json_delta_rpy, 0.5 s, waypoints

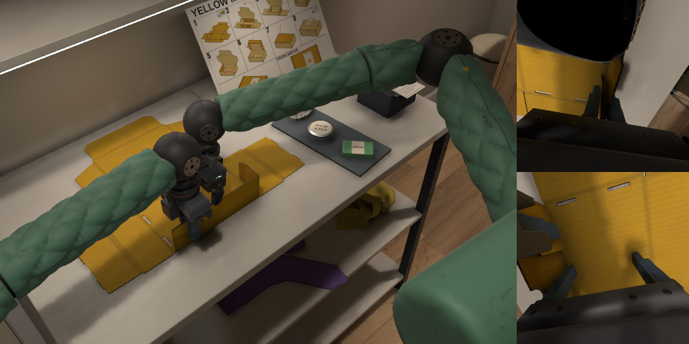R 727 36 16, -3 20 -98, 99 13 0, 100. L 652 96 33, 0 0 -100, -99 -14 0, 13. Camera 2 328 841, 61 -38 -69, -55 -83 -3

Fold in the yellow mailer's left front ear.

{"right": {"position": {"x": 0.5, "y": 1.4, "z": -15.2}, "rotation": {"roll": 0.2, "pitch": -0.2, "yaw": 0.0}}, "left": {"position": {"x": -1.8, "y": 2.1, "z": 43.0}, "rotation": {"roll": -0.8, "pitch": -0.2, "yaw": -0.2}, "grip": 0.27}}
